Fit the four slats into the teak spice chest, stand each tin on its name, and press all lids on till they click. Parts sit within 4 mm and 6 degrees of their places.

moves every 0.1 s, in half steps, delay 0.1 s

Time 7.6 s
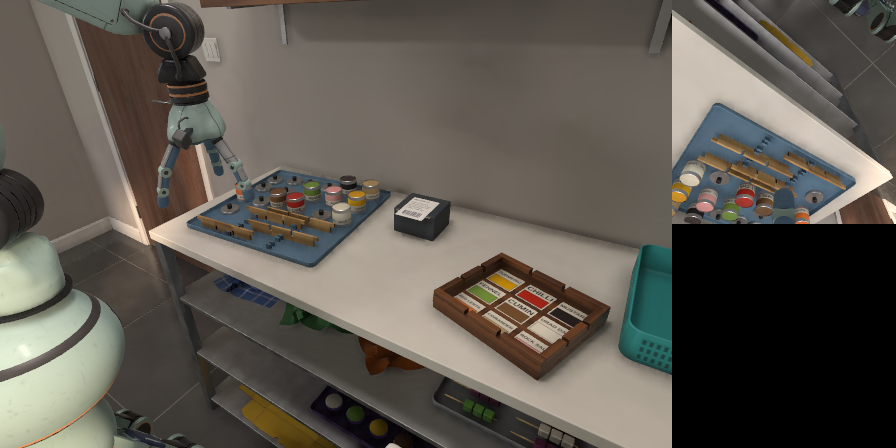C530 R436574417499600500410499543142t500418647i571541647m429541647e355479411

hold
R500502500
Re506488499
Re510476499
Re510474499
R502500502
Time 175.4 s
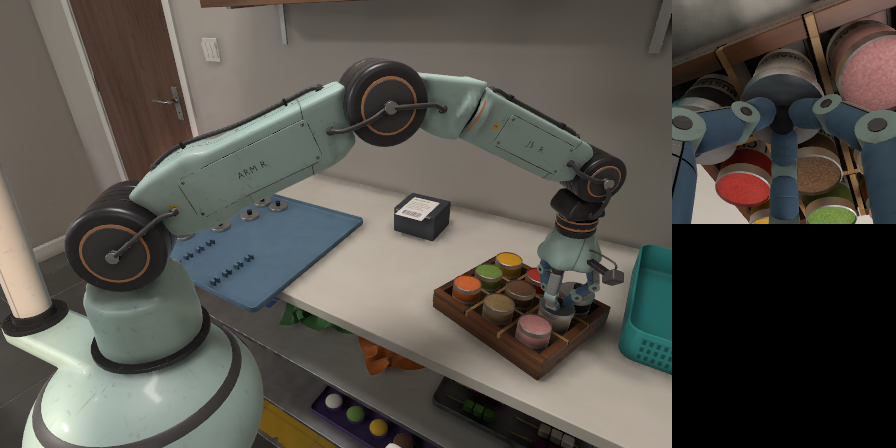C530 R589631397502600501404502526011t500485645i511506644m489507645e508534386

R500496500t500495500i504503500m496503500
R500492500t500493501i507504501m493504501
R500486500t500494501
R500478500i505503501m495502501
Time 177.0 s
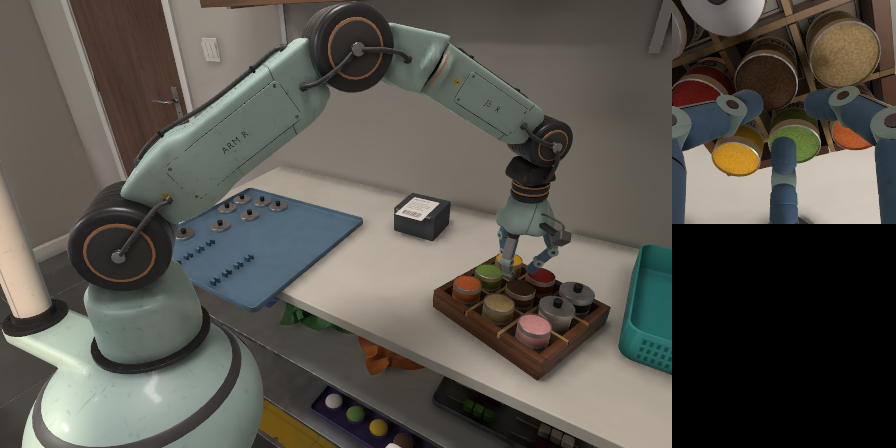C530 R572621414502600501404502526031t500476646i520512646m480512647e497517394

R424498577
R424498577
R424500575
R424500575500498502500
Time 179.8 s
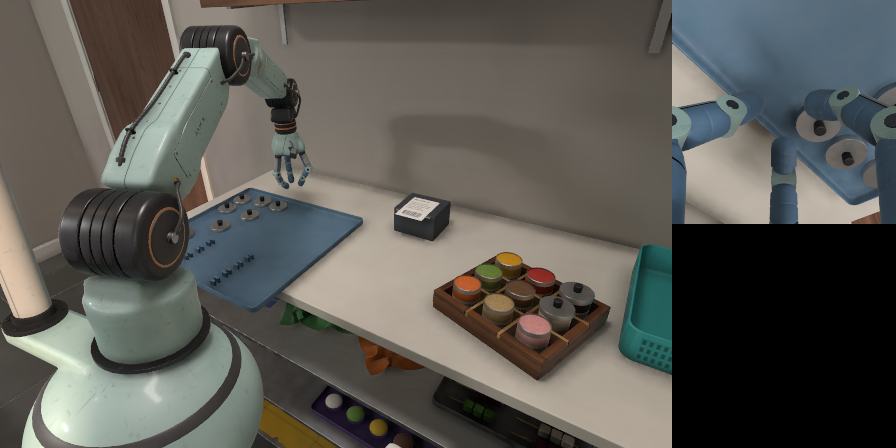C530 R454623530500600499403501524031t500476646i520512646m480512647e440527452

R438544562
R458548542
R478546524
R491528511
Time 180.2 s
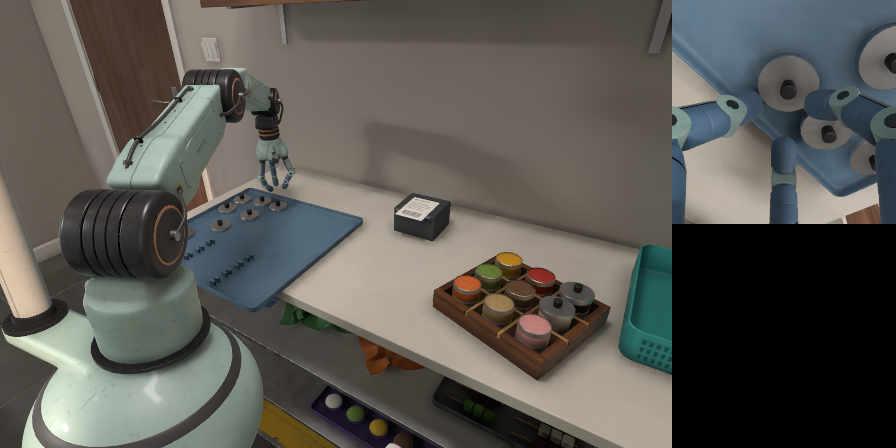C530 R441632543500600499403501524031t500476646i520512646m480512647e433546460

hold
hold
hold
R502526498t500501500i498499499m503499499
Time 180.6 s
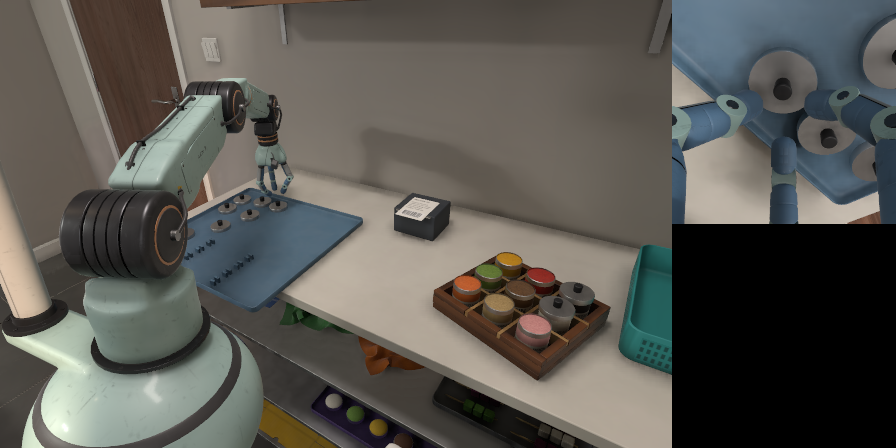C530 R440635544500600500403500524031t500476646i520512646m480512647e432550461

R502550498502498502500t500505498i492495496m509495496
R500552500t500509500i491495500m509495500
R500536502t500510501i492495501m508495501
R500520500t500508501m501499502
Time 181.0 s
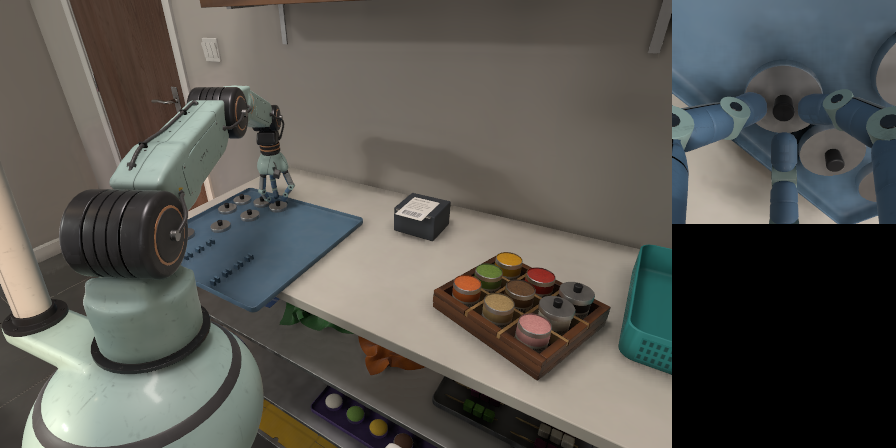C530 R440643544499600500403499523019t500481645i515508645m486508645e433554461

Rt500504501m498501501
Rt500504497i493496495m508496495
Rt500509494i485491490m517490490
R500498500t500509494i486491491m515491491
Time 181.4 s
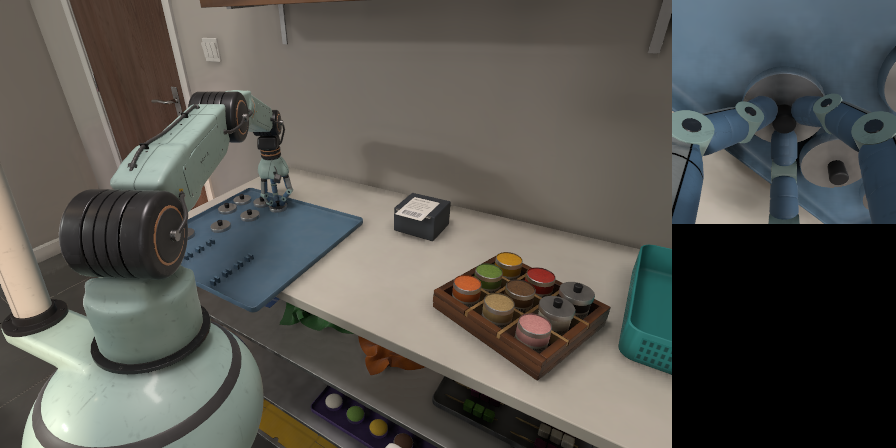C530 R440646544499600501403499523012t500486647i512507647m487508647e433555462

R500478500t500510495
R502452496t500510495
R516432481t500511494i486492491m514493492
R532426463
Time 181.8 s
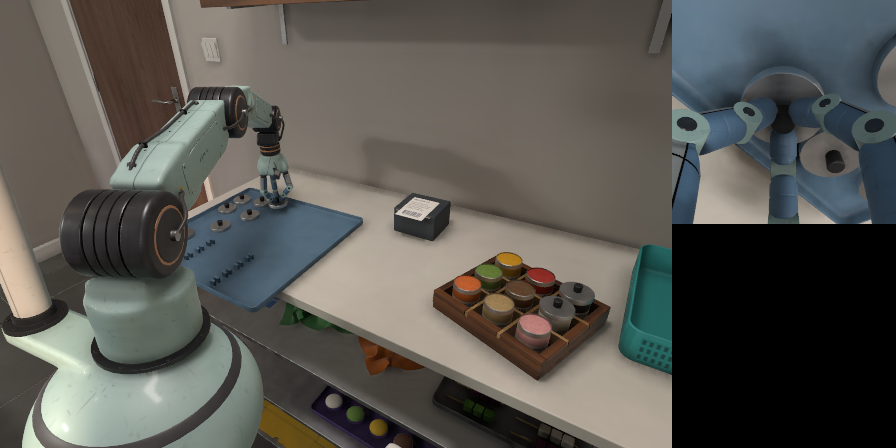C530 R441641544499600501403499523010t500486646i511506646m489506646e433551461

R546432444i485491491m515493492
R557448433t500512494i484491490m516492491
R566462426t500513493i483490489m517491490
R568474422498502500500t500515492i481489487m519490488
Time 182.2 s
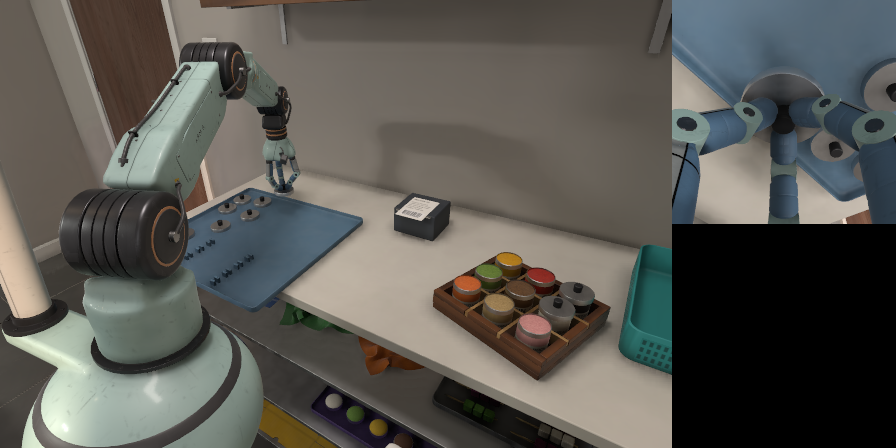C530 R450627533499600501403499523010t500487645i511506645m489506646e438529453

R568482420
R568488420
R570492419
R570494421
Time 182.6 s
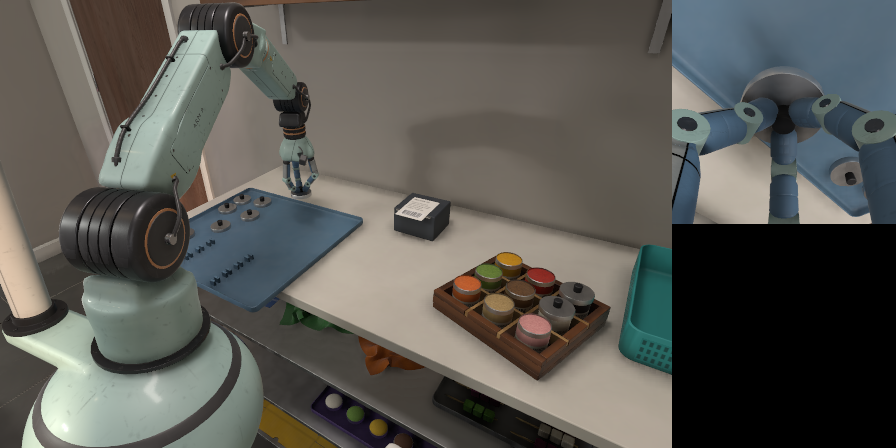C530 R465622516499600501403499524009t500487645i511506645m489506646e445515443

R570498421
R568500420
R568500420498500498500
R570498421
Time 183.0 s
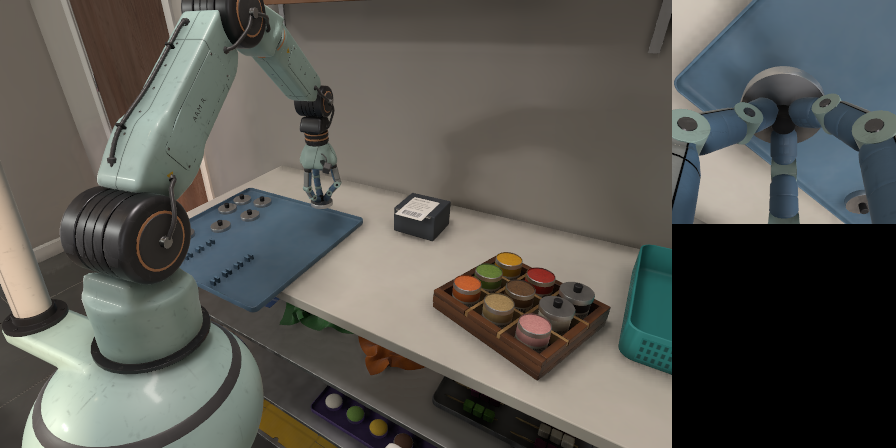C530 R480622498499600501403499524009t500487645i511506645m489506646e452507434

R570500421
R568500420498502500500
R568500418i481488487m518490489
R568500420
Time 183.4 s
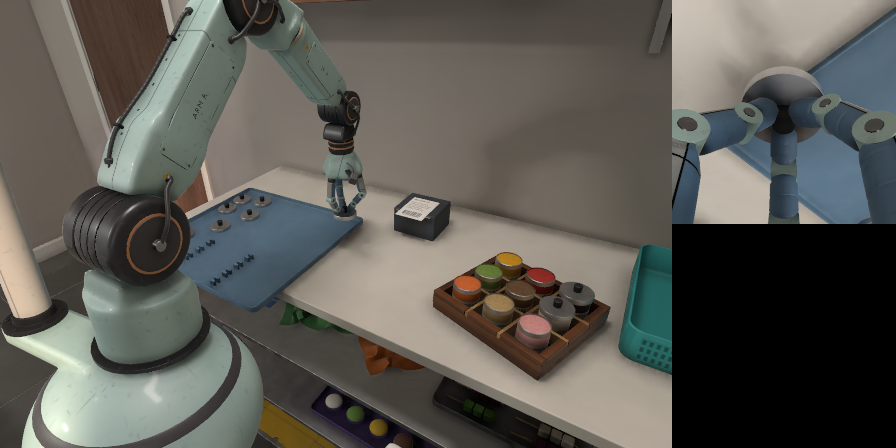C530 R496622480499600501403499524009t500487645i511506645m489506646e459502425

R570500421
R570500421
R568500420
R568500418
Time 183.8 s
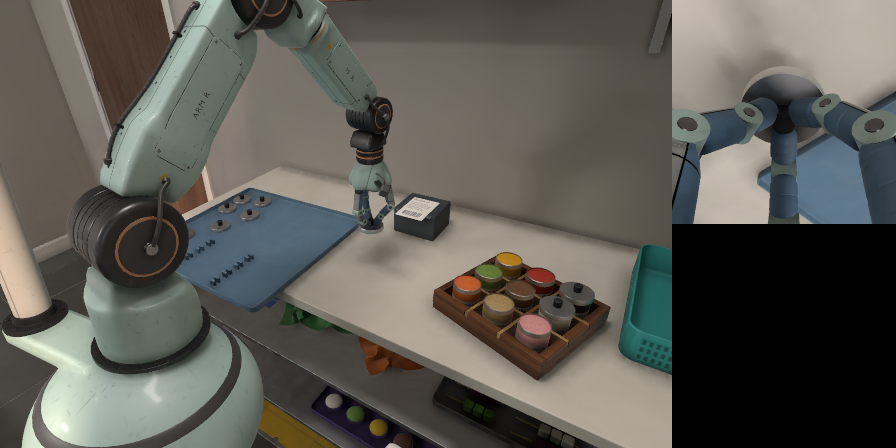C530 R511622463499600501403499525009t500487645i511506645m489506646e465500417

R570498419
R568500420
R568500420498502498500
R570500419
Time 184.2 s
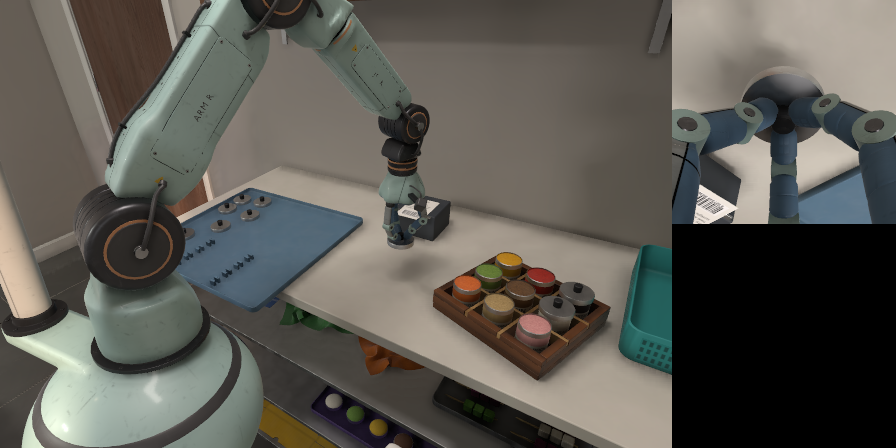C530 R526622445499600501403499525009t500487645i511506645m489506646e473500409

R568500420
R568500420
R570500419
R570500421
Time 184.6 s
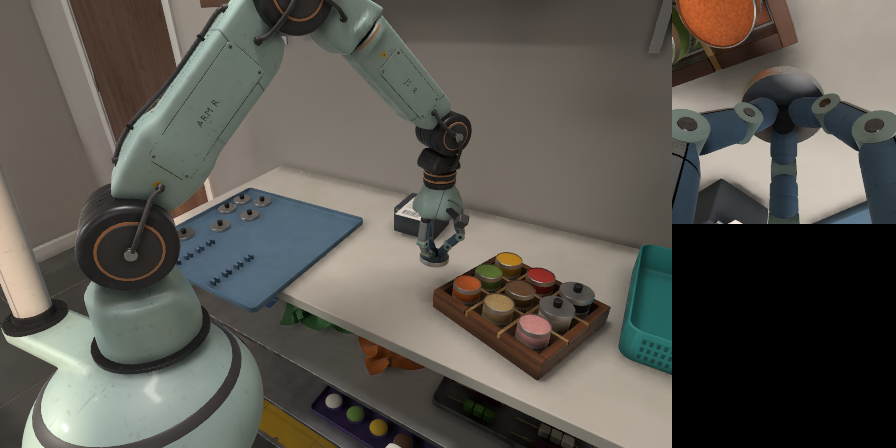C530 R541622427500600500403499526009t500487645i511506645m489506646e480502401

R570502421t501515491i481487486m518491489
R568502420
R568502418498502500500
R568502418
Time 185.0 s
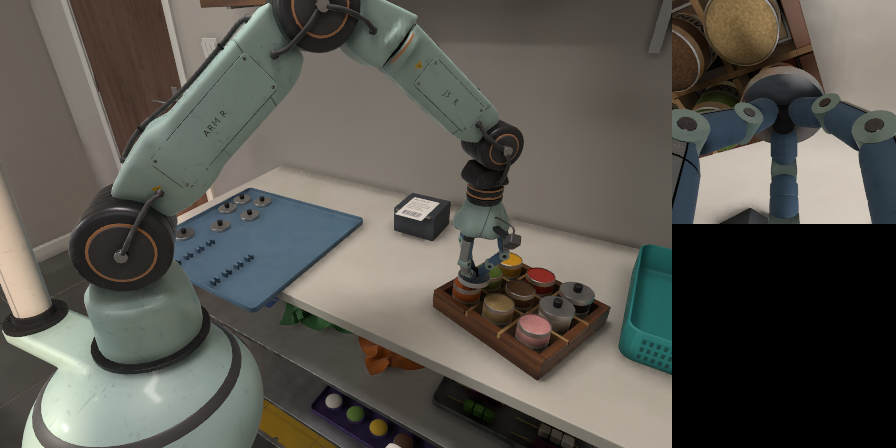C530 R557622409500600501403499526009t500487645i511506645m489506646e489507393

R566504422
R561506430
R548510444500500498500
R534514461
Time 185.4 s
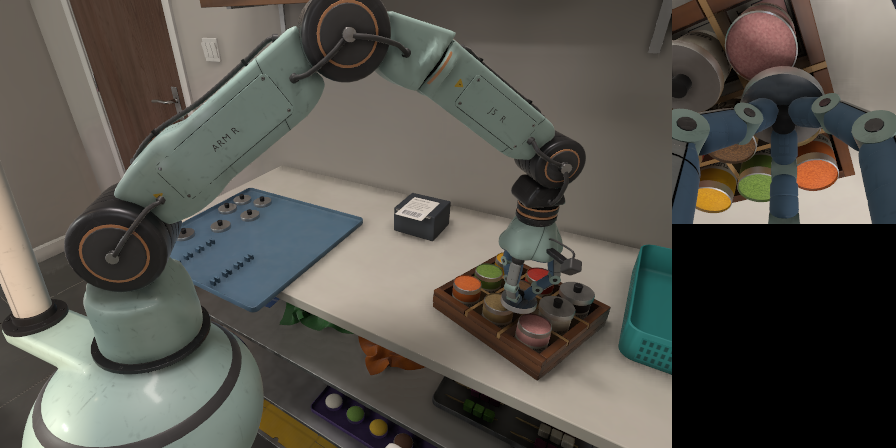C530 R571623392499600500404499526009t500487645i511506645m489506646e498514385

R518508482
R505504494
hold
hold
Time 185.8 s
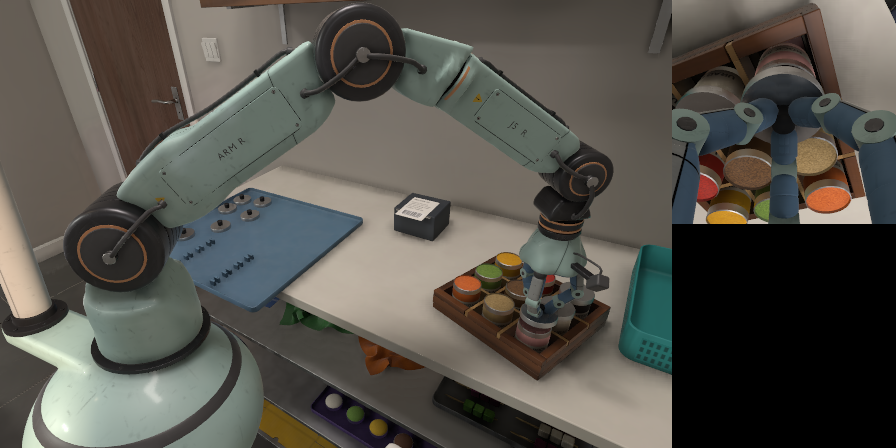C530 R576625387499600500404499526009t500487645i511506645m489506646e501518382

R500510502502500498500
R498520502504500498500t501515492m517491490
R498520500
R500514500
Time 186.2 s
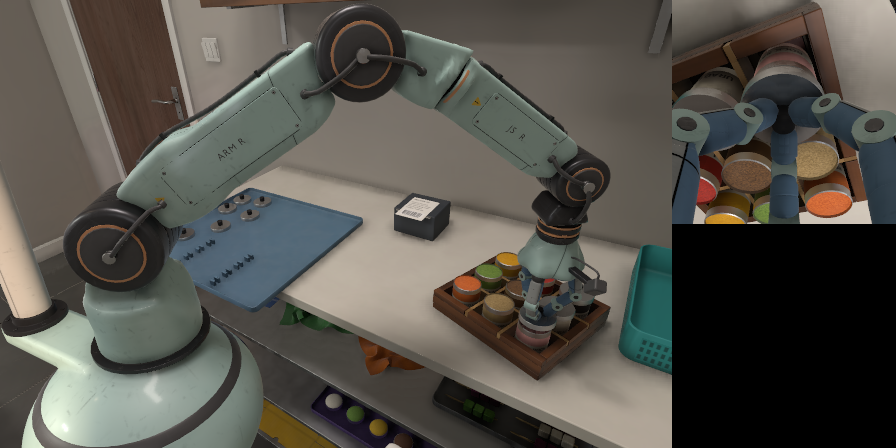C530 R575627387500600502404500526009t500487645i511506645m489506646e501519382

R500514500
R500516500
R500518500
R500520500t501515492
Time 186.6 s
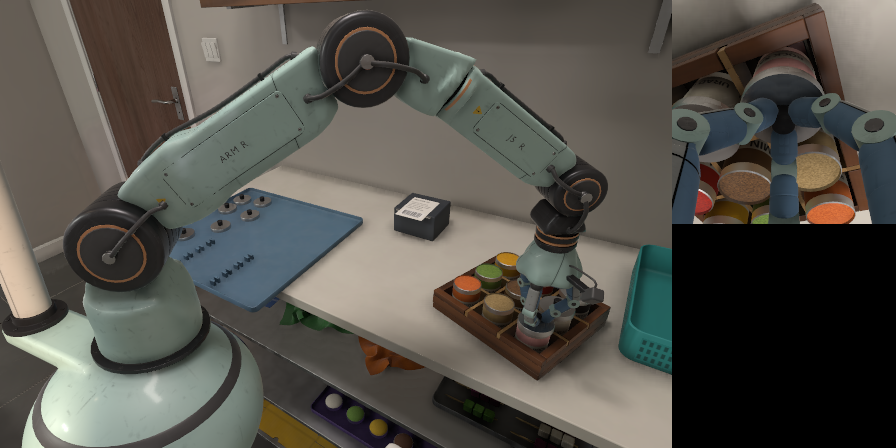C530 R575630387500600502404500526009t500487645i511506645m489506646e502520382

R500526500t501515492m516491491
R500532500t500514493i481490488m519489487
R500532500
R500530500
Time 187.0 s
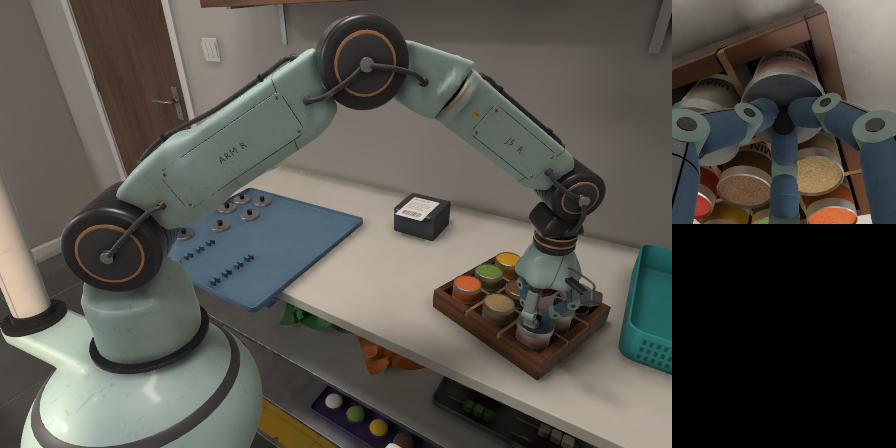C530 R575631387501600502404501526009t500487645i511506645m489507645e503521382

R500518500
R498502500
R498492500
R500482500
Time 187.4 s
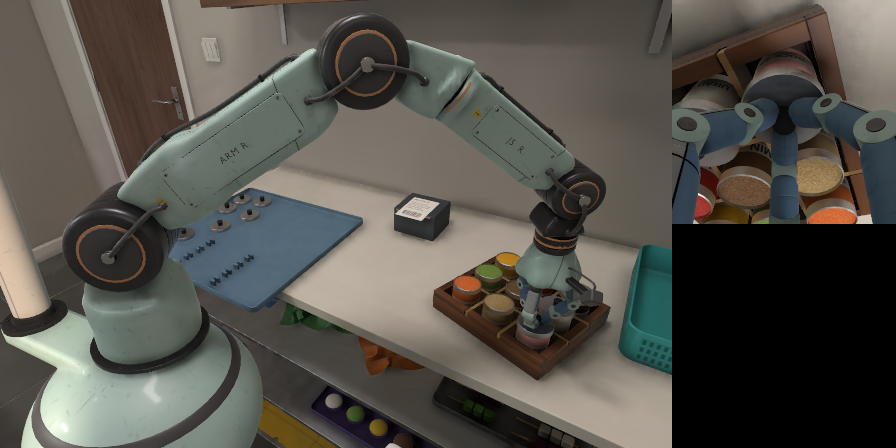C530 R575631387501600502404500526009t500487645i511506645m489506645e502521382

R500482500
hold
R500500500
hold
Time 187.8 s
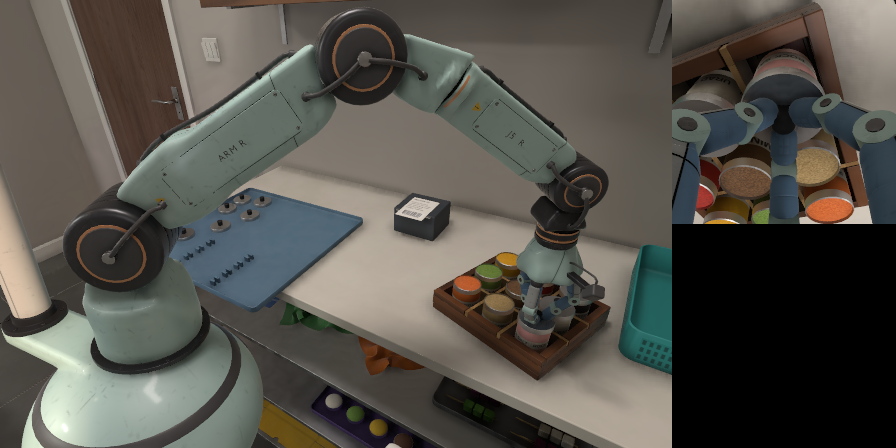C530 R575628387500600502404500526009t500487645i511506645m489506645e501519382

hold
R500506502
R500512502498500498500t500511494i485492491m515492491
R500510502t500504498i495497497m505497497
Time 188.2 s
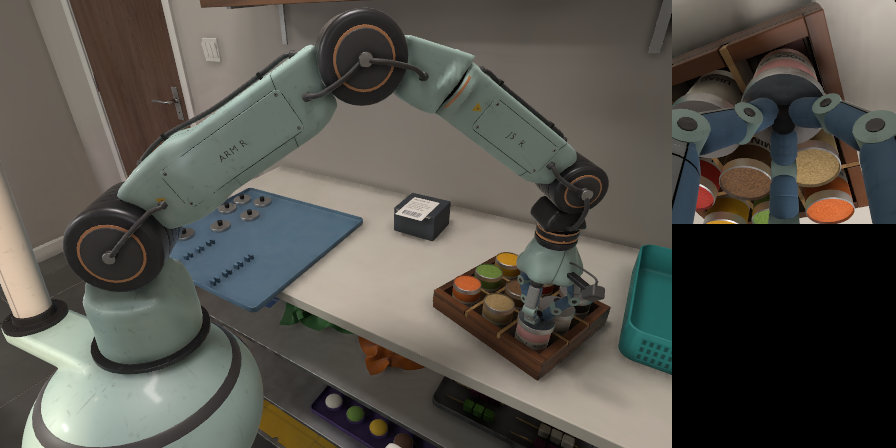C530 R575629387500600502404500526009t500487645i511506645m489506645e502520382

R498504502t500499500i501500500m499500500
Rt500497500i503502500m497501500
R500496500t500495500i504502500m496502500
R500492500t500491500i507505500m492505500
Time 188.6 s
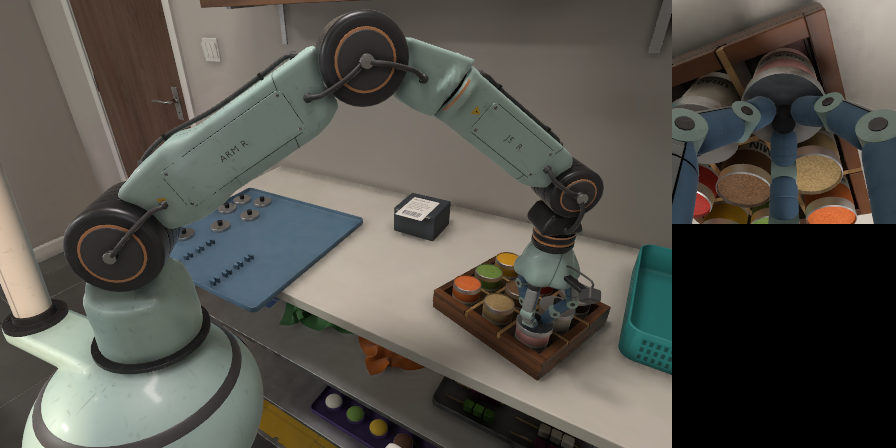C530 R575631388501600501404501526014t500485646i513507646m487507646e502520382

R500486498t500493501i507504501
R500478498i505503501m495503501
R500472500
R500480500
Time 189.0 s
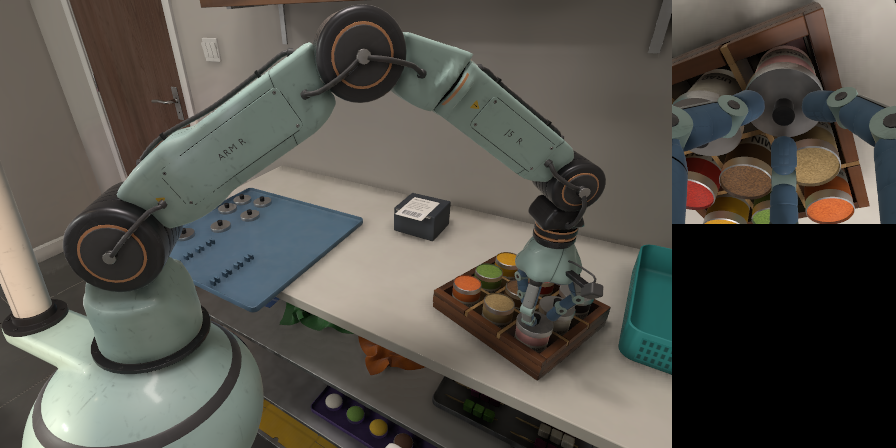C530 R575628388501600501404501526030t500477646i520511646m480511646e501518382

R500492500
hold
hold
R478490522
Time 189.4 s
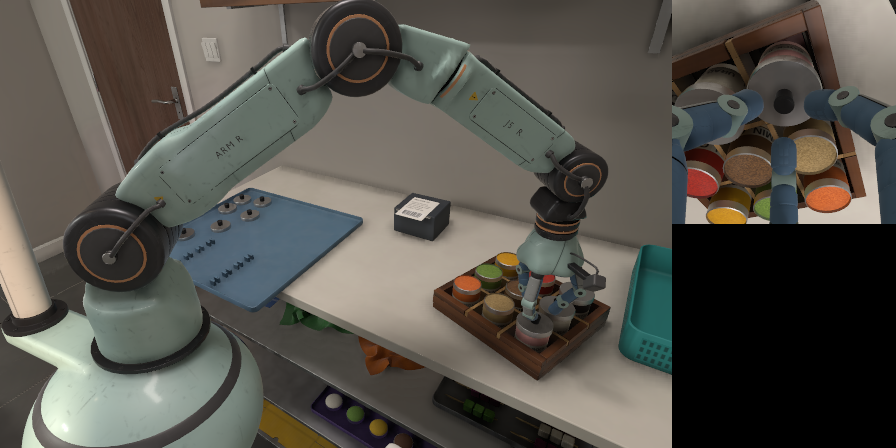C530 R575625388501600501404501526031t500476647i520511646m479512646e500517382

R453480544
R434480560
R425488569
R422494575
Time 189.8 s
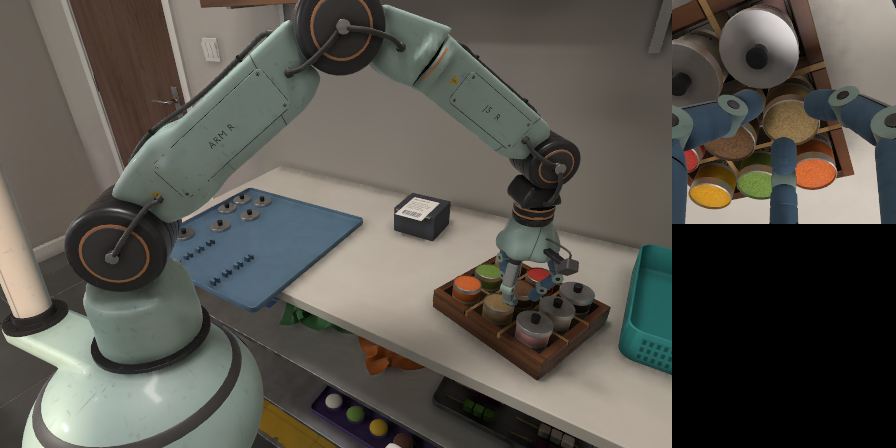C530 R566622396502600501404501526031t500476647i520511646m479512646e494510386

R420496575
R420496573
R420498575500498502500
R420498575
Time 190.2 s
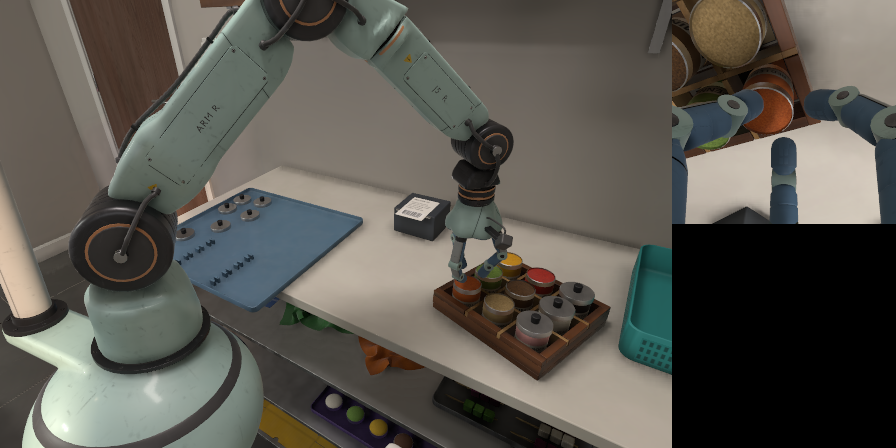C530 R549621412502600501404502526031t500476647i520511646m479512646e483502394

R420500575
R420500575
R420500575
R420500575
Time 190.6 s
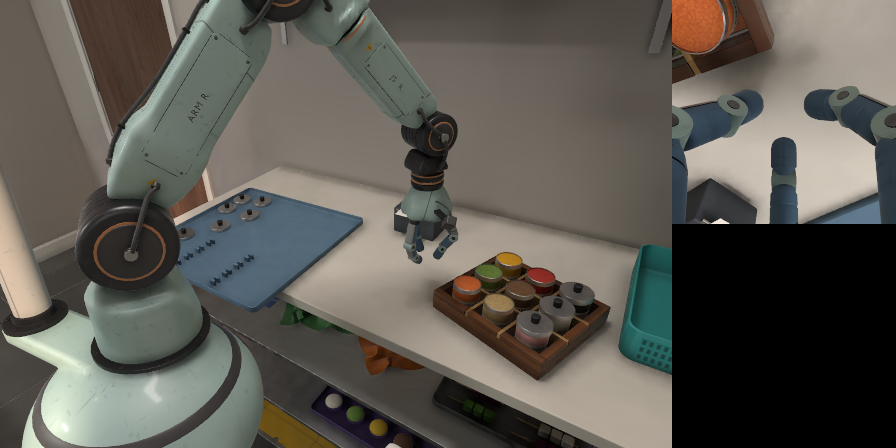C530 R531620428502600500403501526031t500476647i520511646m479512646e474497401

R420500575
R420500575
R420500575502500502500
R420500573
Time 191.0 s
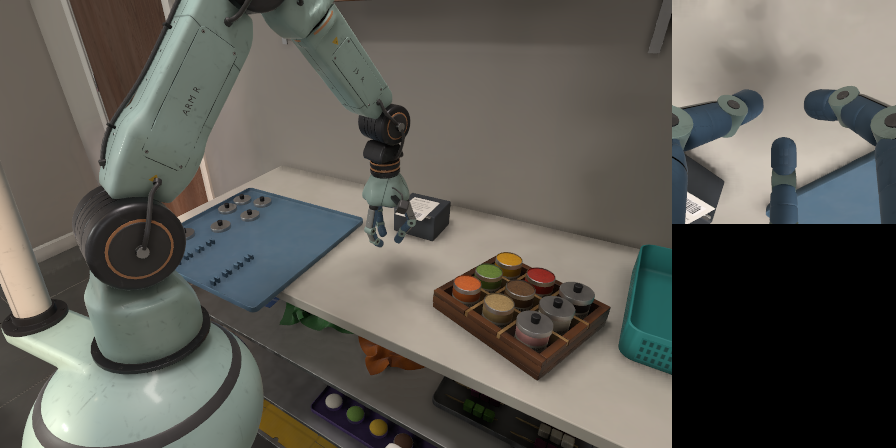C530 R514620445502600500403502526031t500476647i520511646m479512646e465494408

R420500575
R420500575500498502500
R422500575
R422500575
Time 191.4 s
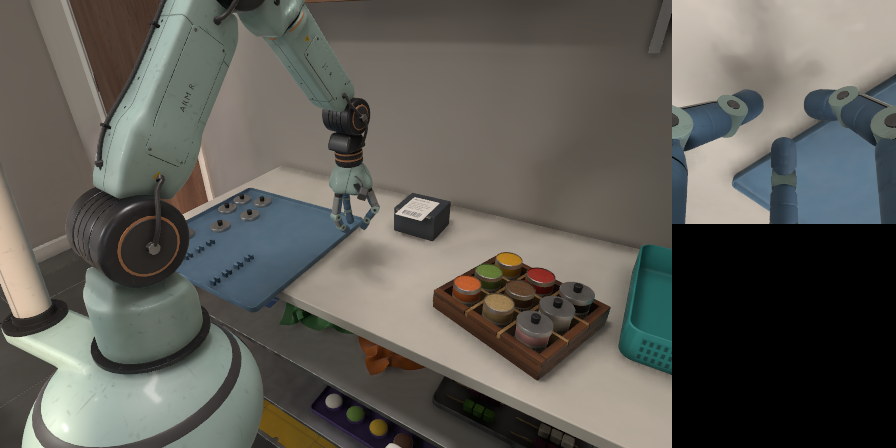C530 R496620461501600500403501525031t500476647i520511646m479512646e457494415

R420500573
R418500574
R420500575
R420500575502498502500
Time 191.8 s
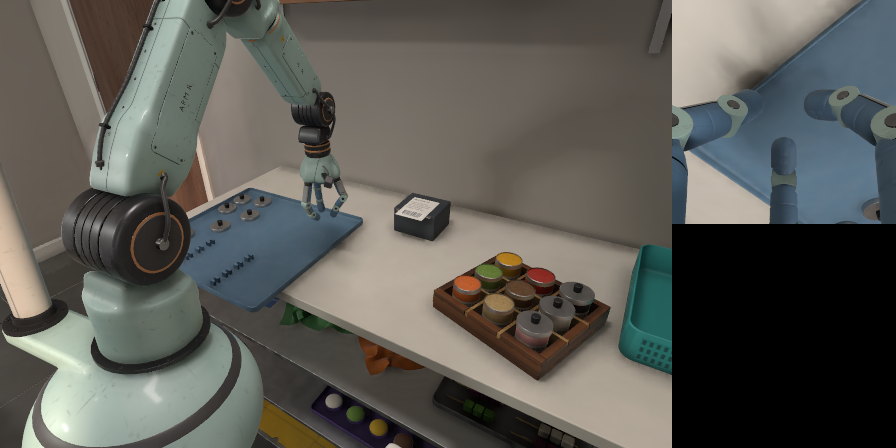C530 R479620477501600500403501525031t500476647i520511646m479512646e450496422

R422500573
R422500573
R420500575
R420502575
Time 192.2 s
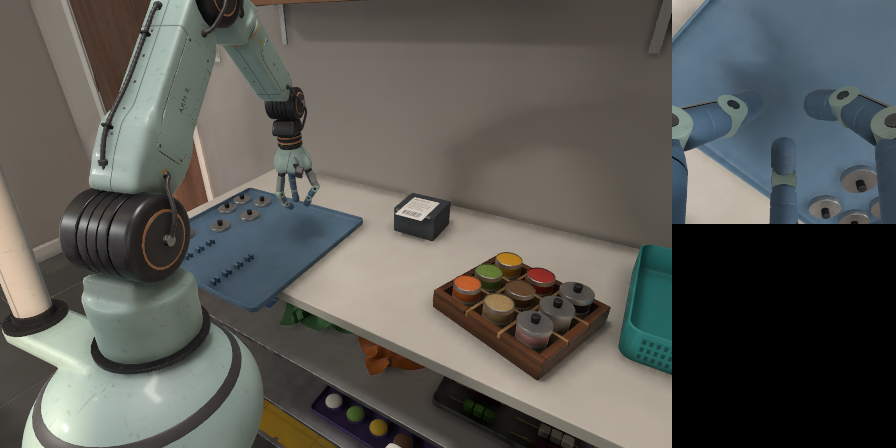C530 R461620493501600500403501524031t500476647i520511646m479512646e442500430

R420504575
R420508573
R420512573
R422516573
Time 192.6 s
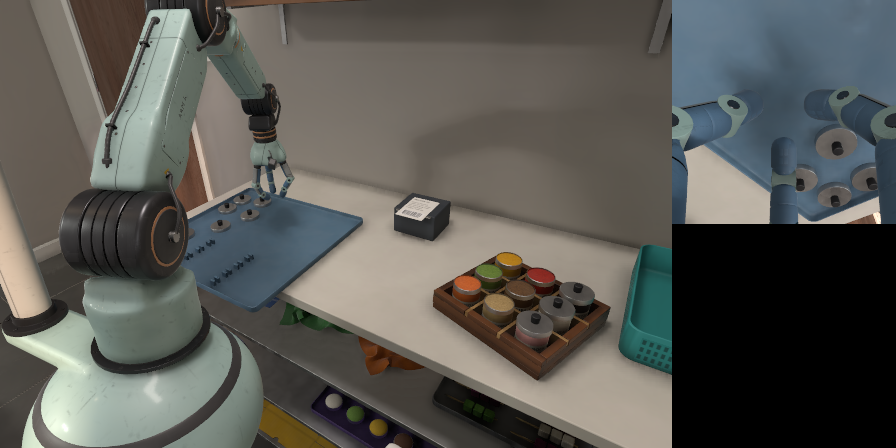C530 R443621510501600500403501524031t500476647i520511646m479512646e434507440

R422522573500498502500
R427532569
R436542560
R456550542
